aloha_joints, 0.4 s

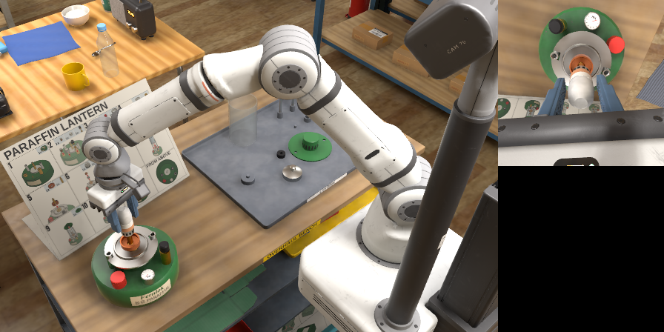R joints -52 35 87 0 58 36, 425 466 204, 0 -1 -100, -27 96 -1, 42. Torso joints 559. Base. Camera -321 721 1074, 56 -45 -69, -63 -78 0
[-0.907, 0.613, 1.524, -0.001, 1.013, 0.630, 0.38, 0.559, 0.000, 0.000, 0.000]

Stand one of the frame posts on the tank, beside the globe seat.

[-0.907, 0.583, 1.496, -0.001, 1.071, 0.630, 0.38, 0.559, 0.000, 0.000, 0.000]
